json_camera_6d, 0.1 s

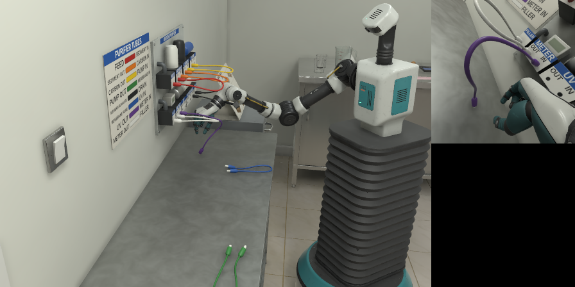R -68 -56 1993, -27 90 35, -77 2 -64, 17, tips 15 24 125, 15 69 125, 6 44 74, -10 40 66, -21 39 60. Base. Camera 1668, 0 -92 -40
{"arm": {"position": [-0.068, -0.056, 1.993], "rotation": [0.581, 0.440, -0.685, -0.768, 0.017, -0.640], "gripper": 0.017, "thumb": [0.015, 0.024, 0.125], "index": [0.015, 0.069, 0.125], "middle": [0.006, 0.044, 0.074], "ring": [-0.010, 0.040, 0.066], "little": [-0.021, 0.039, 0.060]}, "base": [0.000, 0.000, 0.000]}

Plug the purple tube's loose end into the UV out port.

{"arm": {"position": [-0.072, -0.031, 1.991], "rotation": [0.534, 0.420, -0.734, -0.827, 0.078, -0.557], "gripper": 0.017, "thumb": [0.015, 0.024, 0.124], "index": [0.015, 0.069, 0.125], "middle": [0.006, 0.044, 0.074], "ring": [-0.010, 0.040, 0.065], "little": [-0.021, 0.039, 0.060]}, "base": [0.000, 0.000, 0.000]}
